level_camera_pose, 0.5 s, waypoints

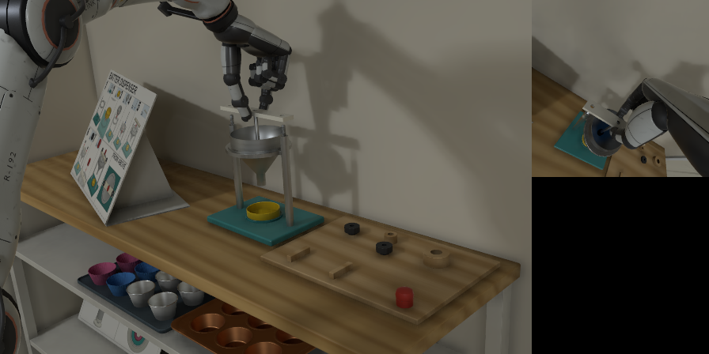R -43 296 1263, 0 100 0, 74 0 68, 11, tips 21 43 176, 22 86 178, 9 64 89, -14 60 80, -31 59 72. Camera 539, -2 33 94, 100 8 0
R489574566500600500574500568011t500500500i500500500m500500500r500500500l500500500

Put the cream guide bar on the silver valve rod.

R490577566500600500574500567000t501515496i502485496l501500500
